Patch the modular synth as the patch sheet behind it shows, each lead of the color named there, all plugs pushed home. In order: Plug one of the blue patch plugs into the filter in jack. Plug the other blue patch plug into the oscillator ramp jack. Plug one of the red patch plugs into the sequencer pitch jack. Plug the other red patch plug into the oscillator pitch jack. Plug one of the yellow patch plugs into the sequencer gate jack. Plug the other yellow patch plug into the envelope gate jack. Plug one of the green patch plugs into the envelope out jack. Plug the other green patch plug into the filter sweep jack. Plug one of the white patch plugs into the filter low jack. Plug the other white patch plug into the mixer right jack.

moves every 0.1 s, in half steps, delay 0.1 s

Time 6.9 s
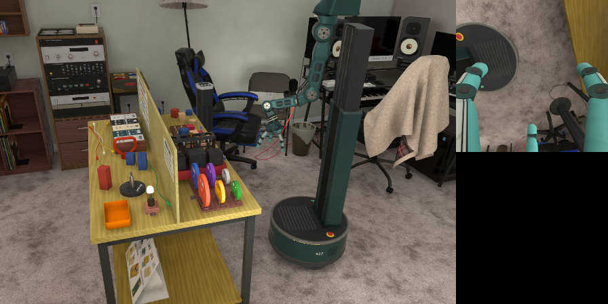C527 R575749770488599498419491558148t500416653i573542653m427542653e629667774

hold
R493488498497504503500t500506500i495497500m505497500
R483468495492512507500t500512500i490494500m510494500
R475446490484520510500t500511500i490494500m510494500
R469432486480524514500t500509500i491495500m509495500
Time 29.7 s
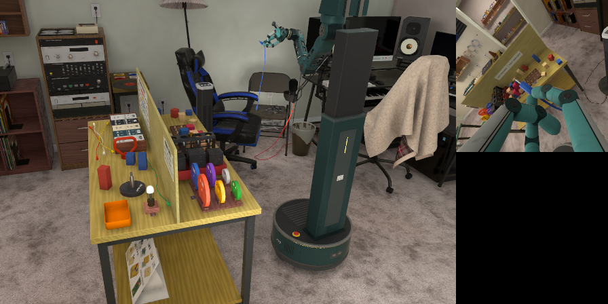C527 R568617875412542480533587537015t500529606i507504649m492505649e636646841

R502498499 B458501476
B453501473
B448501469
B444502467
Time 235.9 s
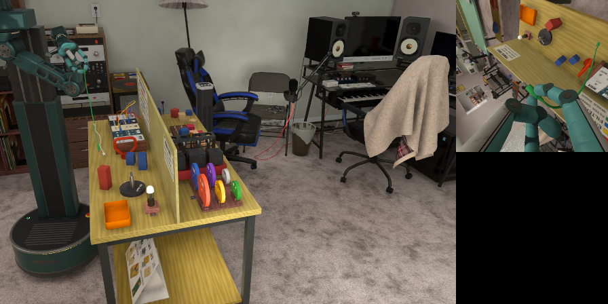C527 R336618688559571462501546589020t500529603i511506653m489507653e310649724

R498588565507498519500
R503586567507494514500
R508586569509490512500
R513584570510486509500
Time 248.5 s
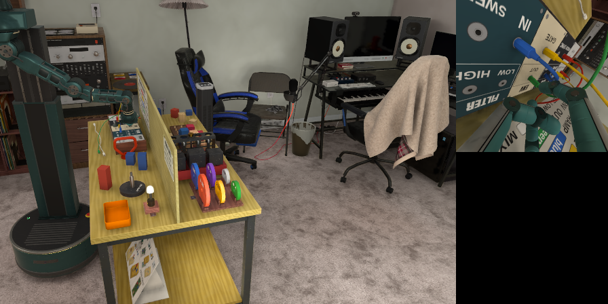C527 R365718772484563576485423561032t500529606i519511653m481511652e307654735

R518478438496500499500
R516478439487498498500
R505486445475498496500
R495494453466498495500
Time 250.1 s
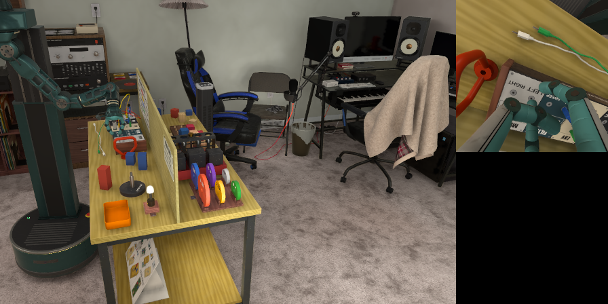C527 R352718733498600500477499597032t500529606i519511653m481511652e287673737

R460506455462498490500
R456508454462498490500
R453512453462498490500
R453514453462500490500
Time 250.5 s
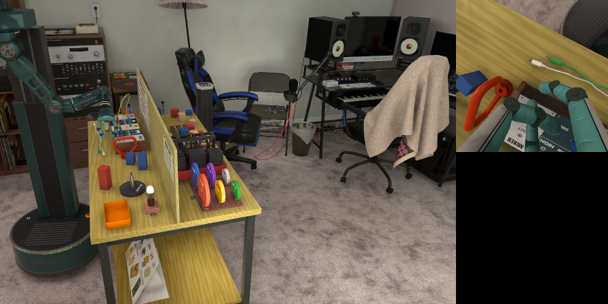C527 R344719723506596474477526594032t500529606i519511653m481511652e275680738

R453516453462498490500
R456518454462498490500
R462518461465498492500
R470518470468498493500
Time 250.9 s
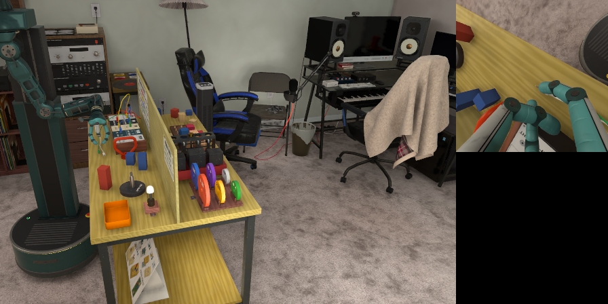C527 R335722713513586450479551583032t500529606i519511653m481511652e262686736

R480516482472498493500
R488512490479500495500
R496506495488500496500
hold
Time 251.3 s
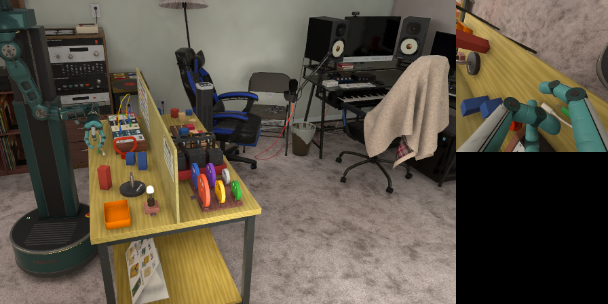C527 R331725709517575436481566572032t500529606i519511653m481511652e257687735

hold
hold
R496506525503498501500
R493514550505496502500
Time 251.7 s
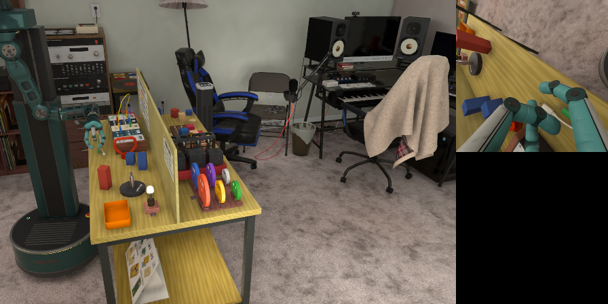C527 R331725709517574435481567572032t500529606i519511653m481511652e256687735

R492522558508496504500
R493528551508496504500
R495532538507496502500
R494534525507496502500
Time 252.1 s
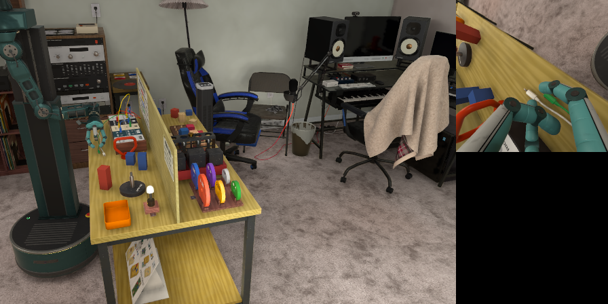C527 R330730720518577439477563574032t500529606i519511653m481511652e257687738

R497532514
R498526507
R497520503
R494512500
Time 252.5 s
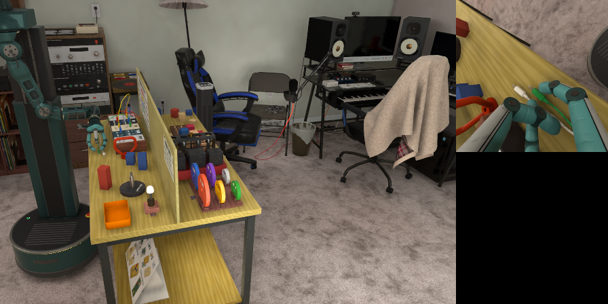C527 R329736723518579441476561575032t500529606i519511653m481511652e258687739

R488508496
R483504494
R478504493
R479506495
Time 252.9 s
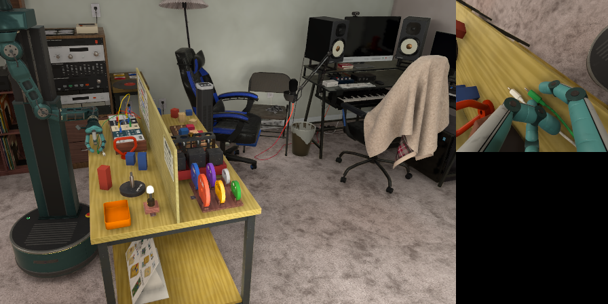C527 R326737722518579442476561575032t500529606i519511653m481511652e256687738

R486504497
hold
R500500500
hold
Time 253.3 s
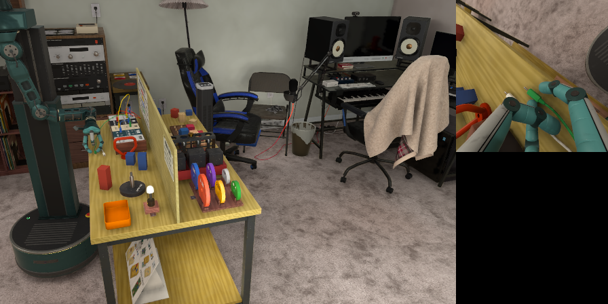C527 R324738722518579442476561575032t500529606i519511653m481511652e253688737

hold
R504504505500492500500
R507508506500484500500
R506506504
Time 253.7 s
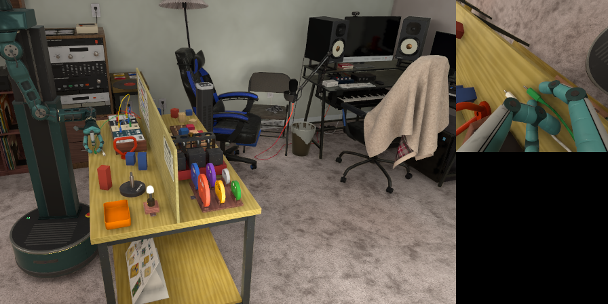C527 R325739722520579442473561574031t500529606i518511652m482511652e253688737

R503504501500494500500
R503504501i502501501m497501501
Ri503502501m496502502
Ri504502502m495503503
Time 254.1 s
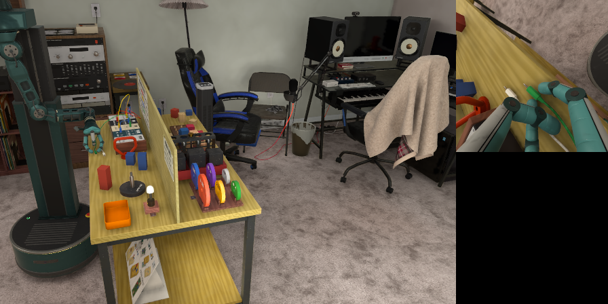C527 R325739723523579443470562573030t500529606i518510652m482510652e252688736

Ri493496501m507496501
hold
Ri494497500m505497500
Ri500500501m500500501
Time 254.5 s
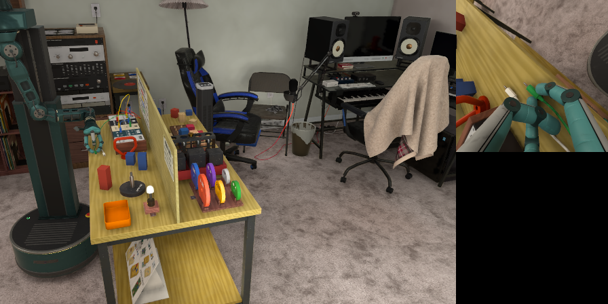C527 R325739723523579443470562573023t500529606i513508653m487507653e252688736

Ri503502502m497502502
Rm496502502
R499504498i505502502m495503502
Ri505502502
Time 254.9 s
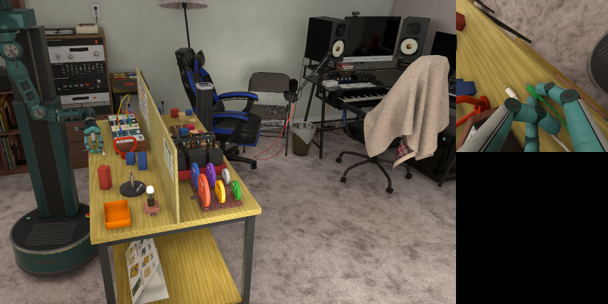C527 R325739723523579443470562573023t500529606i513508654m487508654e252688736

Rt500500498i505502503m494503502
Rt500500499i506502504m493503503
Ri507502504m492502503
Rt500500502i509503504m492502503
hold
Ri492496496m508496498
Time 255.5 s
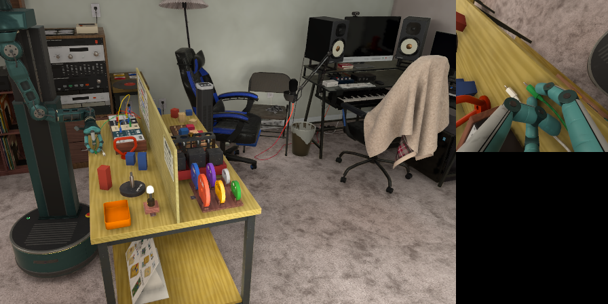C527 R325738723523579443470562573025t500530606i513508655m485509655e252688736

Ri487492493m514492492
Rm513492493
Ri490495495m509495495
Rm509496495
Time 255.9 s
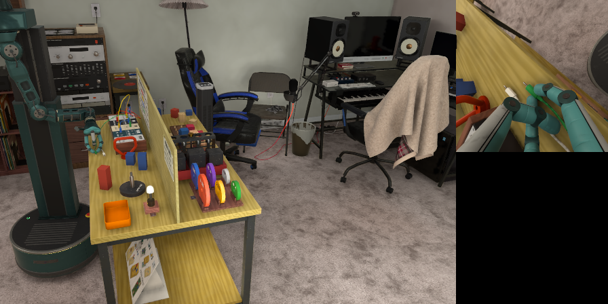C527 R325739723523579443470561573021t500529607i511506654m488507653e252688736

Ri491495495m509496495
Rm509496495
Rm509496496
Rt500500497m509496496
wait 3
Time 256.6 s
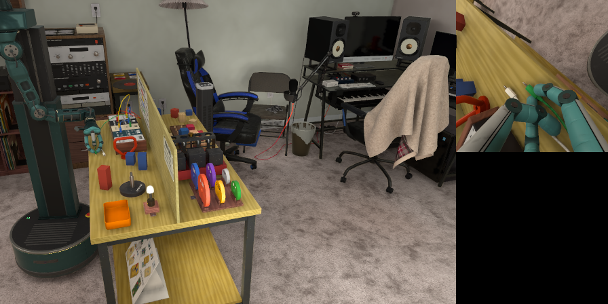C527 R325739723523579443470561573021t500529604i511506654m488507653e252688736

hold
R499480498
R499460498502502499500
R502460499514506497500
R505474502526510497500
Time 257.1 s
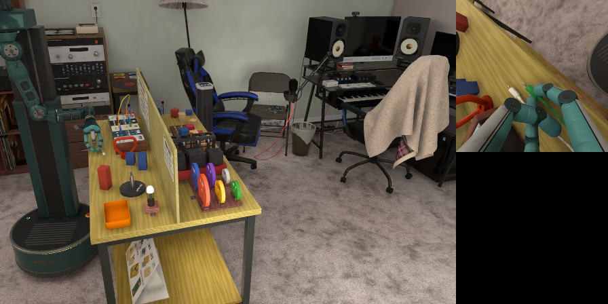C527 R325735723523579443471561573021t500529604i511506654m488507653e251688736

R510484505533514497500
R516486509535516496500
R519486512535516496500
R522486513535516496500
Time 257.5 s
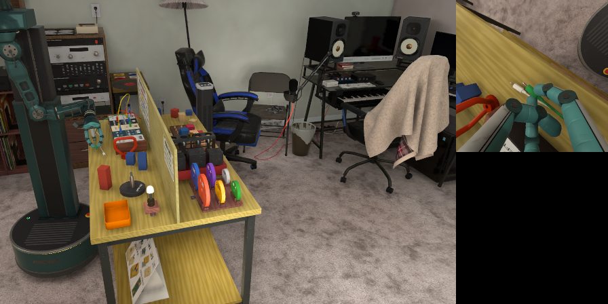C527 R327731724521589459479545587021t500529604i511506654m488507653e252688735

R522484513535516496500
R522482513537514495500
R522480513537514495500
R522478513535514496500
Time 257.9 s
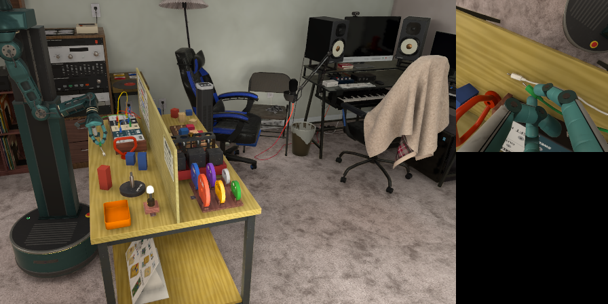C527 R332728728520596481490522597021t500529604i511506654m488507653e257687735

R521478511534514494500
R519478512536514493500
R517476513537514495500
R519474512537514495500
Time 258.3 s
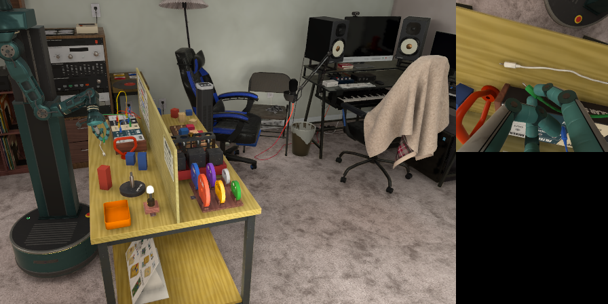C527 R336724731523597503501497600021t500529604i511506654m488507653e261686733

R519476512537514495500
R520476514537514495500
R521478518535514496500
R525482521535514496500
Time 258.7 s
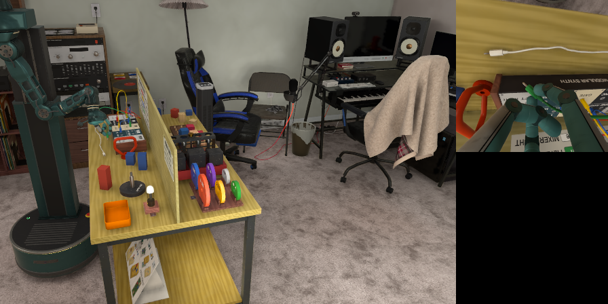C527 R340719734528593526510471595021t500529604i511506654m488507653e265685731

R526486525535516498500
R527490526536518500500
R529496528534518500500
R529500528534518500500
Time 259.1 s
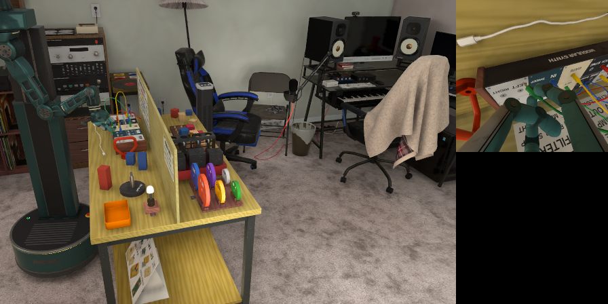C527 R345715740533583544519448583021t500529604i511506654m488507653e269684728

R527504528535518502500
R527508526533518503500
R523512521531516504500
R516514515529514502500
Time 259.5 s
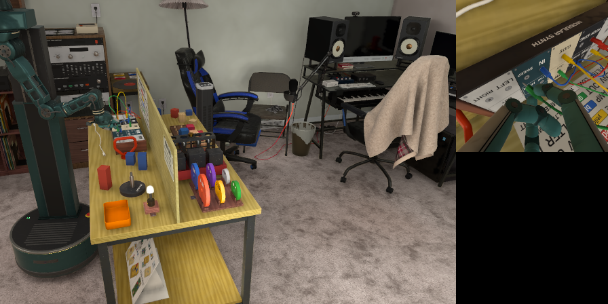C527 R352716746539571558530430565021t500529604i511506654m488507653e272683727

R508514510524512502500
R504514505518508502500
R501508502510504503500
hold
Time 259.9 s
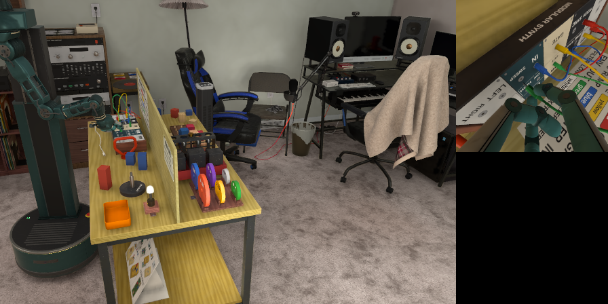C527 R354718749543561566536421549021t500529604i511506654m488507653e271683725

hold
hold
hold
R500506500503500497500
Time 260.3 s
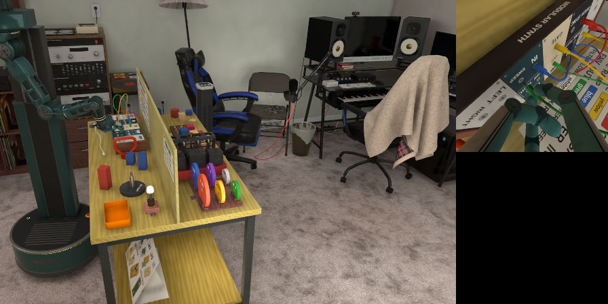C527 R354719749543561567537421548021t500529604i511506654m488507653e272683725

R501512502504500494500
R498516501
R500514500
R500512500
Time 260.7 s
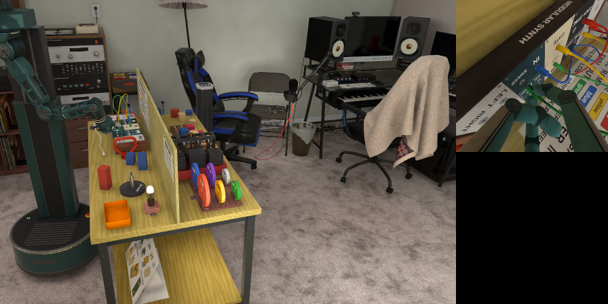C527 R354720749544558568535419547021t500529604i511506654m488507653e270683725

R500512500
hold
hold
hold
